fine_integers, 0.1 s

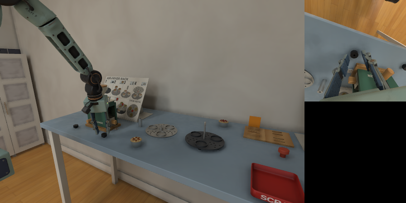R 458 -125 45, 22 12 -97, -50 87 0, 43. Base. Camera -80 -693 373, 86 45 -25, 46 -89 -2
45815,-12496,4526,-7406,27927,922,4276,0,0,0

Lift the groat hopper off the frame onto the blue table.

44392,-10311,7826,-6458,28716,327,5055,-6,-2,0
